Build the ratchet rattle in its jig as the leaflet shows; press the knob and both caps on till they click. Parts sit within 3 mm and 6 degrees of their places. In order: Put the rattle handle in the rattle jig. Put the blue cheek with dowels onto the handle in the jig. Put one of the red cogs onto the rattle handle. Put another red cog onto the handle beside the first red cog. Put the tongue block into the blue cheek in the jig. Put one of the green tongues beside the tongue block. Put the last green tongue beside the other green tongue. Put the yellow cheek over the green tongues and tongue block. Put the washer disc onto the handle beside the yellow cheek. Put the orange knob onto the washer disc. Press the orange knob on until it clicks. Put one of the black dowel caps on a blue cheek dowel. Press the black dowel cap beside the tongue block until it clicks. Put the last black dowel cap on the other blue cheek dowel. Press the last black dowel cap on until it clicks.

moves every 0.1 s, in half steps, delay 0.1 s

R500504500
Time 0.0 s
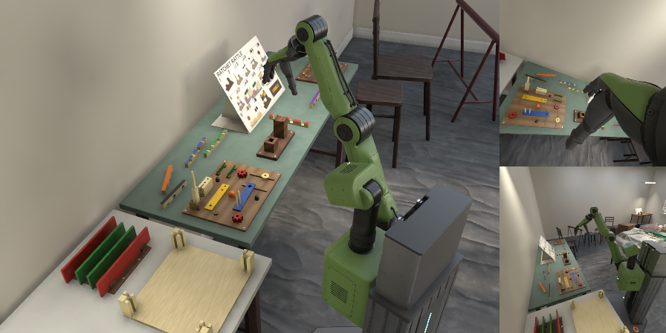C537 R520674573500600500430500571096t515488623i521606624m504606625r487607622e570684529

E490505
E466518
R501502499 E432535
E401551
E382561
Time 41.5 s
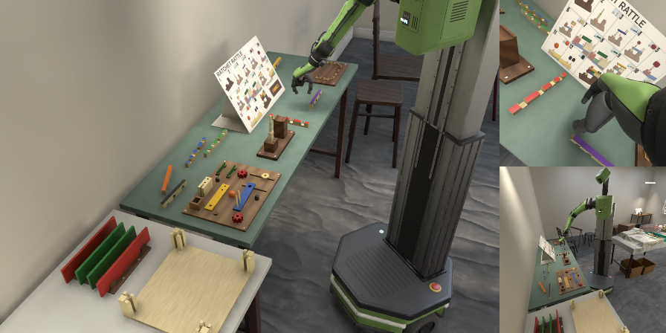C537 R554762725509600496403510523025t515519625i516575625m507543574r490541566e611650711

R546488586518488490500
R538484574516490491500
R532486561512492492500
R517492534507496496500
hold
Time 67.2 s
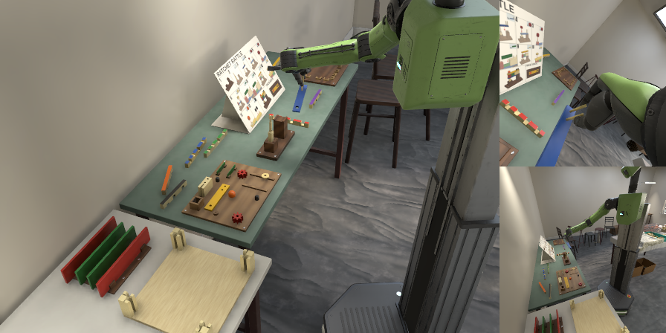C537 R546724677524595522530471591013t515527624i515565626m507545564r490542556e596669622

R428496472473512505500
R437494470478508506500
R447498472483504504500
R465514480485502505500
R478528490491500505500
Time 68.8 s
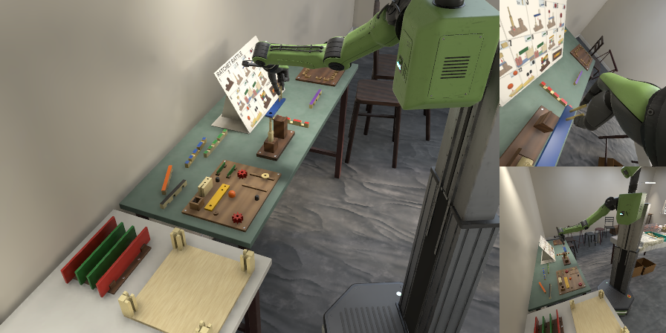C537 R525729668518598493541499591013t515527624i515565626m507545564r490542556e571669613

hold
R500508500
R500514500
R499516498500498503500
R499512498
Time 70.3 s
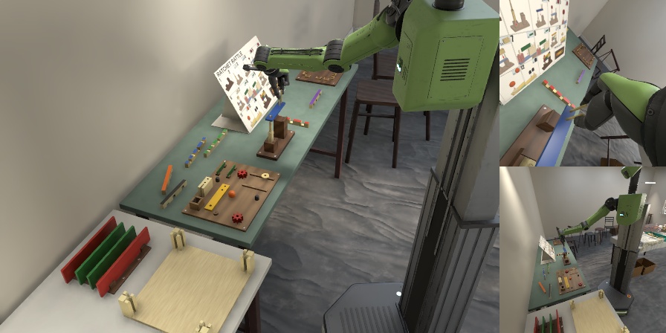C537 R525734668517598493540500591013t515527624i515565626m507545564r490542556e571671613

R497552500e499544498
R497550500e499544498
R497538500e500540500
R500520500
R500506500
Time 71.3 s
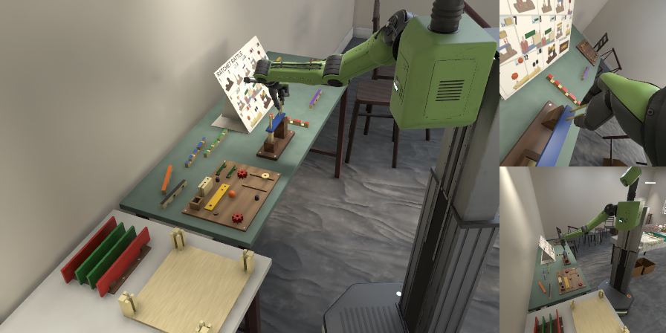C537 R525746669517598493540499591013t515527624i515565626m507545564r490542556e571684613

R500516500
R499510498
R499508498
R500508500501500502500
R500506500
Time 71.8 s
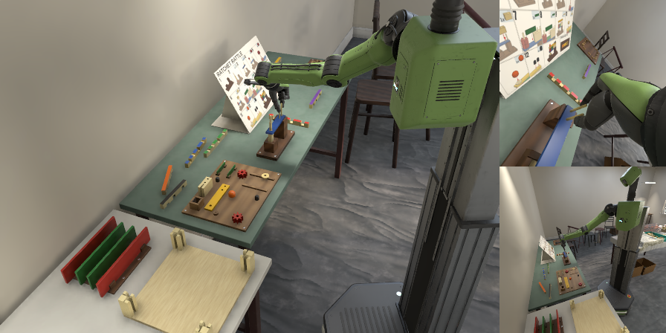C537 R525749668516598492541500591013t515527624i515564625m507545564r490542556e570684612

R500506500500500500500
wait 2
Rt500508498i501493498m500500499r500501500
Rt500503499i500497499r500501500
Rt500499500i500501500m500500501r500499500
Rt500498500i500502500m500500501r500499500
Rt500497500i500503500
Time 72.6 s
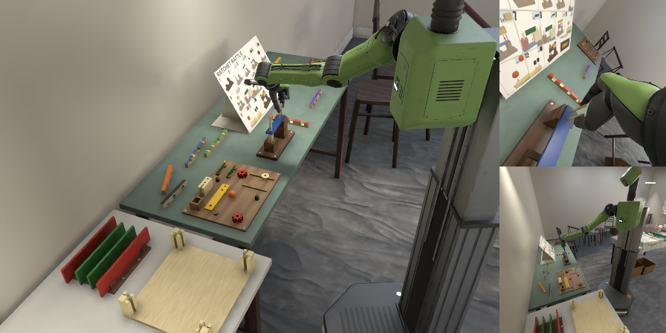C537 R525749669516598492541500591014t515526624i515565625m507545563r490543556e570684612

Rt500496500i500504500
Rt500493500i500508500m500499504r500499505
Rt500496500m499500506r500499506
Rm499500506r500499507
Rm499500506r500499506
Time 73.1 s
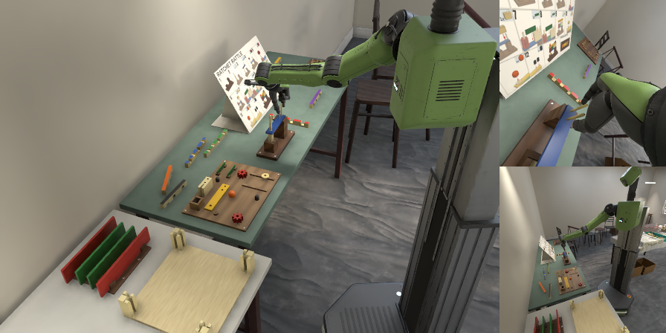C537 R525749668516598492541500591025t515519624i515574625m506544568r490541560e570684612

R500498500m500499505
R497478500500500497500m500500502
R497458500502500496500m500500502r500500501
R497444500503502495500r500500501
R498442501503502495500
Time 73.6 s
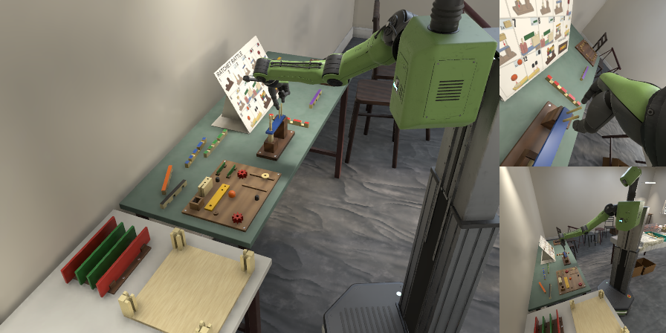C537 R525744668518598493541499591026t515519624i515575625m506544573r490540565e571684613

R498462501
hold
hold
hold
B500500503
B500500513
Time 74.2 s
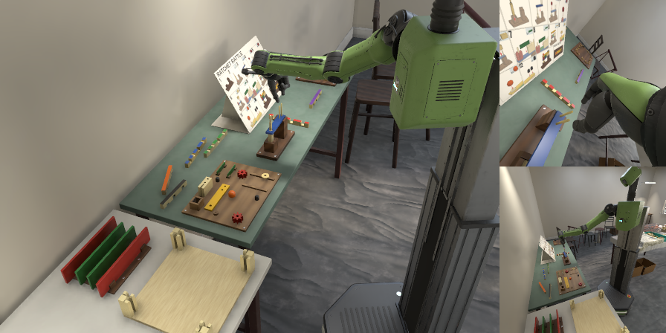C537 R525736669520598494542497591025t515519624i515575625m506543574r490540566e571682615

B500500528
R496502495 B500500543
B500500555
R496500495 B500500564
B500500570
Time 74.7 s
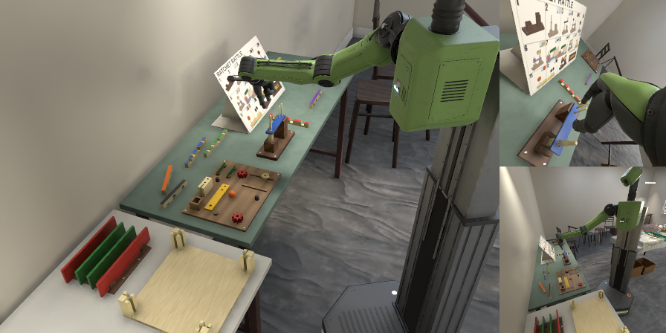C537 R511736659520598496533497594025t515519624i515575625m506543574r490540566e560682608

B500500574
B500500574
B500500571
B500500563
B500500555
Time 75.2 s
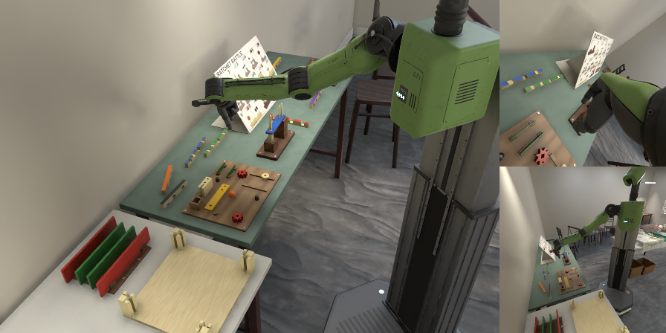C537 R477736623521598501507497600025t515519624i515575625m506543574r490540566e537682588

B500500542
R500502502 B500500529
B500500514
R501502504
hold
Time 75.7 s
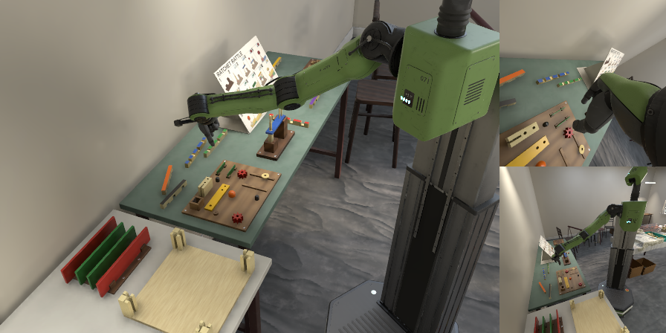C537 R461736597520598505491497600025t515519624i515575625m506543574r490540566e528682575

hold
hold
hold
R495514497501492504500t500499500i500501500
R491528494502484510500
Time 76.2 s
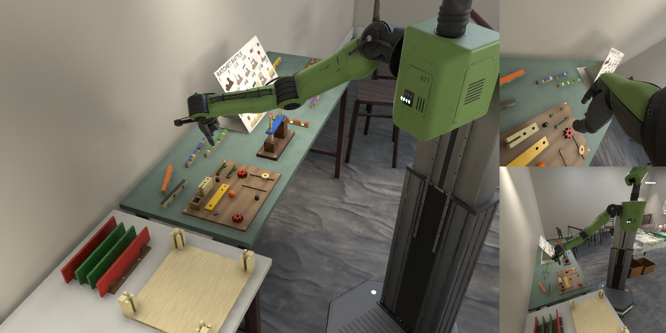C537 R461736598520598505491497600025t515519624i515575625m506543574r490540566e528682575

R490542490501478514500
R487548484499472516500
R489552476497470517500
R492552471497468517500
R496552466495468517500
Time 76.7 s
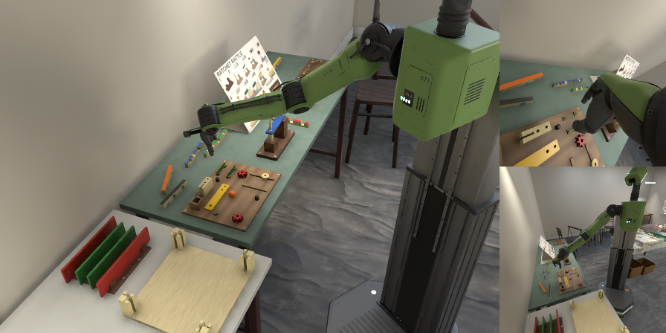C537 R458746595507599508470495595027t515518624i515576625m506544574r490540566e536688577

R501550463493468518500
R506548458491470518500
R512546455489470516500
R517544452488470514500
R523542449487470515500
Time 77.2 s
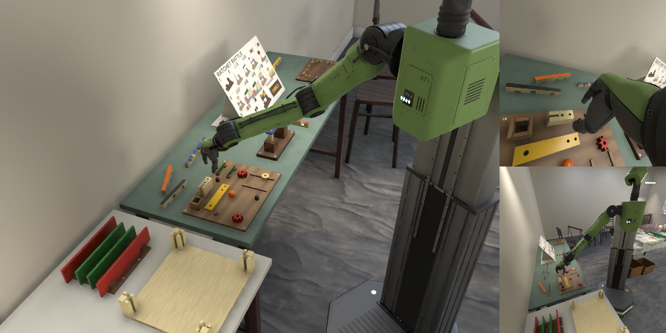C537 R458759585490599501445494583027t515518624i515576625m506544574r490540566e547694582

R528538446485470515500
R534536443484470513500
R540530442484470511500
R548528440482470512500
R552524441480472512500
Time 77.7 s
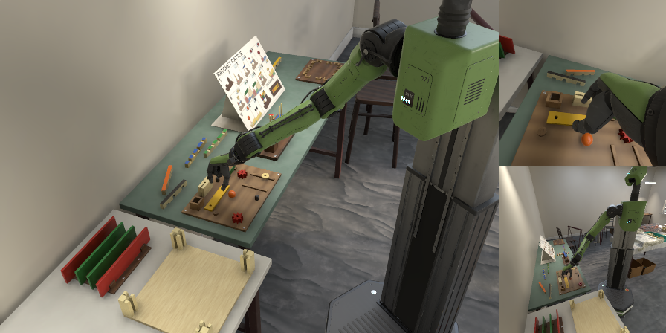C537 R466767570480597483424496565027t515518624i515576625m506544574r490540566e560698586

R553518445479476510500
R550512452481480508500
R547508457483482507500
R542506464487484507500
R535504471489488504500
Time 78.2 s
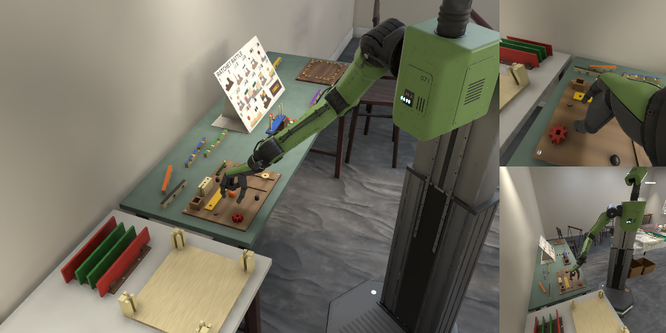C537 R479770556478590463412498548027t515518624i515576625m506544574r490540566e572698591

R527502481491492504500
R520502486494494503500
R513502492498496500500
hold
hold
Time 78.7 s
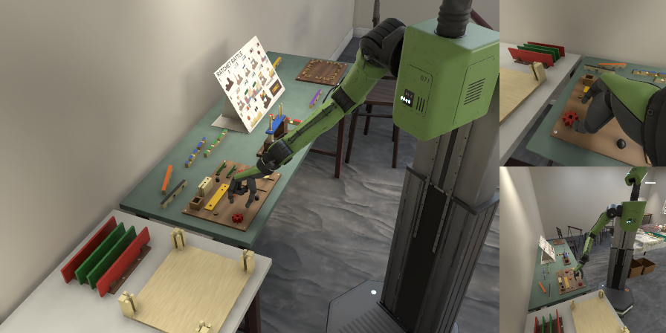C537 R485770550479587455409499541027t515518624i515576625m506544574r490540566e577698592

hold
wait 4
R496516489
R492528479
R489532476
R490530481502500498500
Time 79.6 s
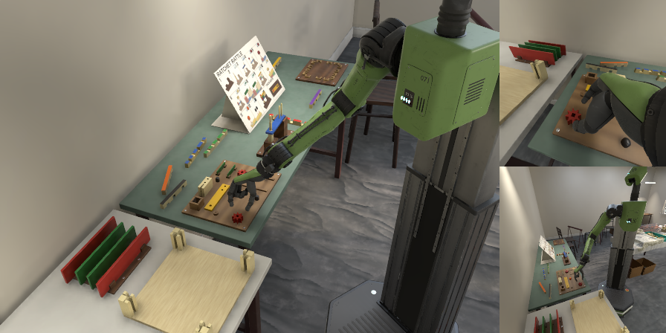C537 R484773548479587455409499541027t515518624i515576625m506544574r490540566e577701589

R493530487
R496528491
R497524494
R497518496
R500512498
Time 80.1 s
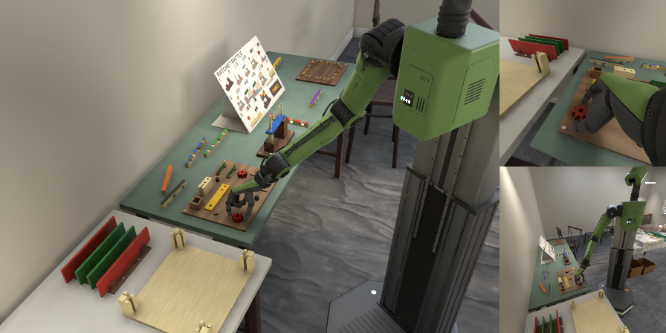C537 R483780544480587455409500541027t515518624i515576625m506544574r490540566e575705581

hold
hold
Rt500504500i500496500
Rt500505500i500495500
Ri500495500
Rt500504500i500495500
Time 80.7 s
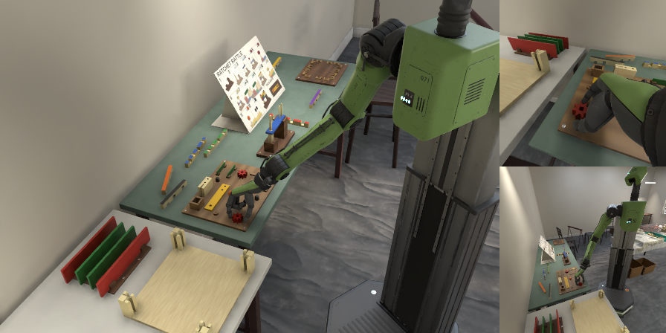C537 R483781544480587455409500541023t515521624i515573626m506544574r490540566e575705580

Rt500504500i500495500
Rt500504500i500495500
Rt500504500i500494500
R500502500t500499500i500499500
Rt500504499i500495499m500500499r500500499
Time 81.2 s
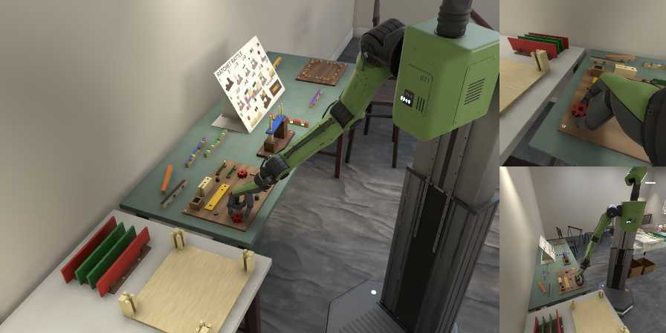C537 R483781544480587455409500541015t515526624i515567626m506544574r490540566e575705580

Rt501509498i501492497m500500497r500500497
hold
Rt501509498i501492498m500500497r500500497
Rm500500497r500500497
Rm500500497
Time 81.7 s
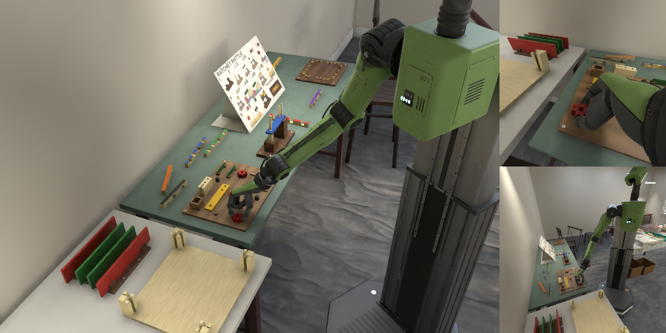C537 R483781544480587455409500541013t515527624i516565625m506544571r490540563e575705580

Ri501492498m500500497r500500497
R500500500
R500486500m500500497r500501497
R500470500
R500456500500500502500
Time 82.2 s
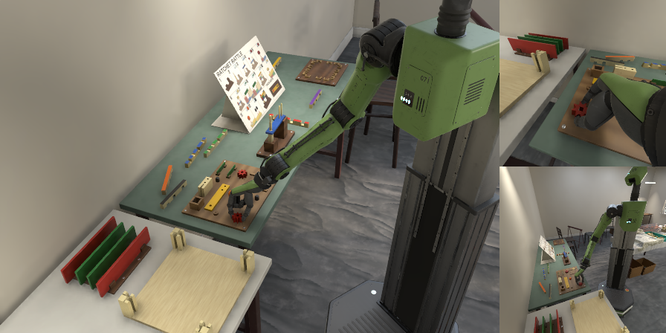C537 R482780544480587455409500541012t515527624i515565625m506544567r490540559e575705581

R502452500m500500497r500501498
R502468500
hold
R500500498m500501499r500501499
hold
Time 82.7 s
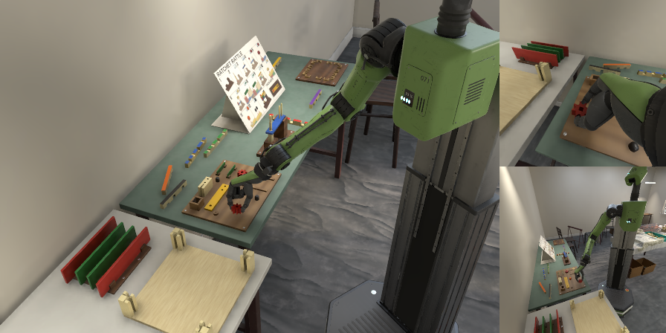C537 R483771545479587456409499541012t515527624i515565625m506544563r490542556e576702587

hold
B500500492
B500500478
B500500462
R503502503 B500500449
